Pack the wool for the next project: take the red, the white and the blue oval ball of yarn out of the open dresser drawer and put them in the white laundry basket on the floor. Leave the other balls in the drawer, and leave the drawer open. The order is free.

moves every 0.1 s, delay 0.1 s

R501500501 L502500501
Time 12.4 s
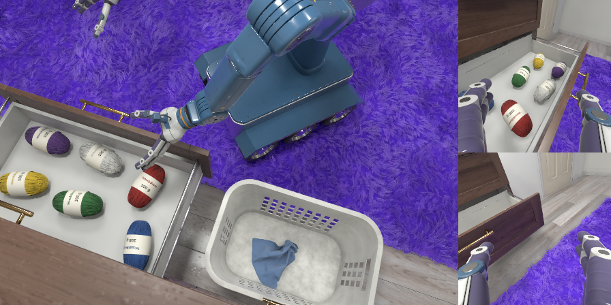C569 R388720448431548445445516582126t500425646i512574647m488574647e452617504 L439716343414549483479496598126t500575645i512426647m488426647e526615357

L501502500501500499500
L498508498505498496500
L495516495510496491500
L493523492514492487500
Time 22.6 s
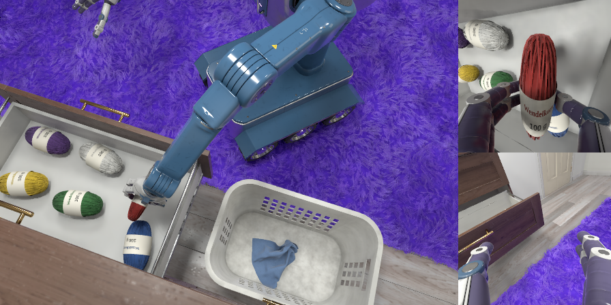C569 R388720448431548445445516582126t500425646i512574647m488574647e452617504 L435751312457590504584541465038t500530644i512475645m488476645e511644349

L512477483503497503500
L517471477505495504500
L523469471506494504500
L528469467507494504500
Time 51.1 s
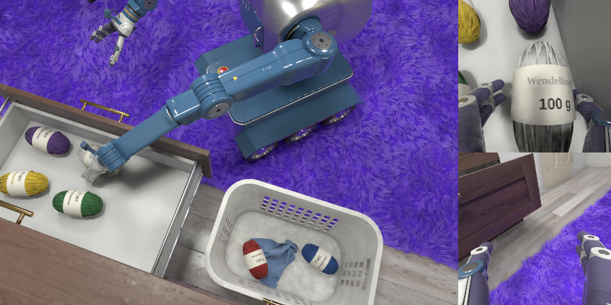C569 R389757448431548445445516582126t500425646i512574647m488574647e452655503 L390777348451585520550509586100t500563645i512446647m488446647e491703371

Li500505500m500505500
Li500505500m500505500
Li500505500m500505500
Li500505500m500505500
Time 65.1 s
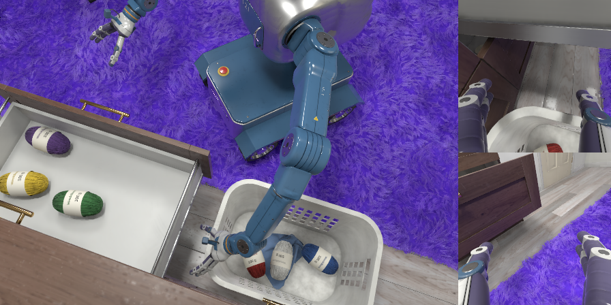C569 R389757448431548445445516582126t500425646i512574647m488574647e452655503 L476795279434575499513513598126t500575646i512426646m488426647e547693327

hold
L503499500
hold
hold
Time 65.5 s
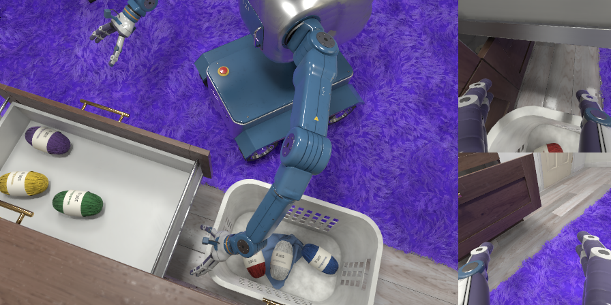C569 R389757448431548445445516582126t500425646i512574647m488574647e452655503 L476795279434575499513513598126t500575646i512426646m488426647e548693327

L502500500
hold
hold
hold
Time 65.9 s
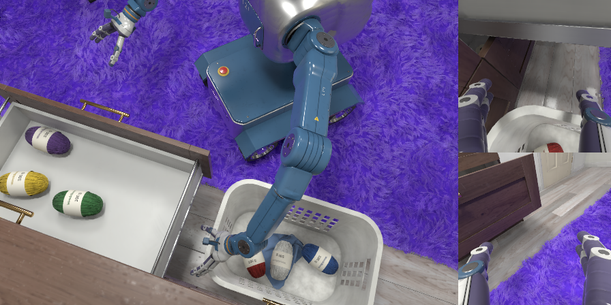C569 R389757448431548445445516582126t500425646i512574647m488574647e452655503 L476795279434575499513513598126t500575646i512426646m488426647e548693327

hold
hold
hold
hold
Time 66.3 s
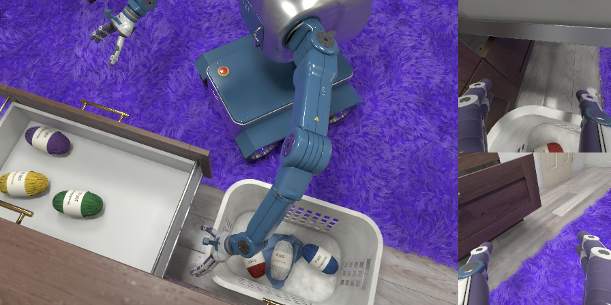C569 R389757448431548445445516582126t500425646i512574647m488574647e452655503 L476795279434575499513513598126t500575646i512426646m488426647e548693327

hold
hold
hold
hold
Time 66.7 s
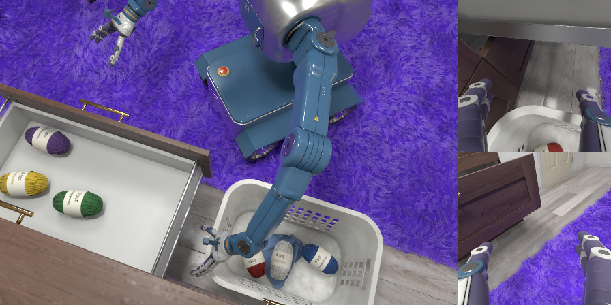C569 R389757448431548445445516582126t500425646i512574647m488574647e452655503 L476795279434575499513513598126t500575646i512426646m488426647e548693327

hold
hold
hold
hold
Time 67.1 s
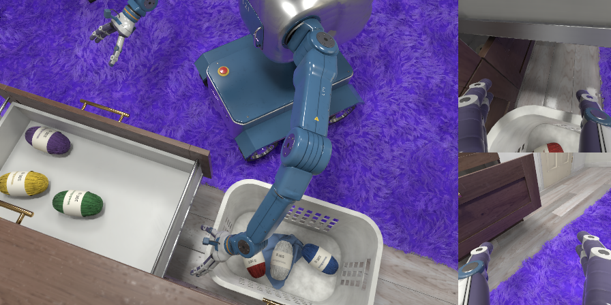C569 R389757448431548445445516582126t500425646i512574647m488574647e452655503 L476795279434575499513513598126t500575646i512426646m488426647e548693327

done
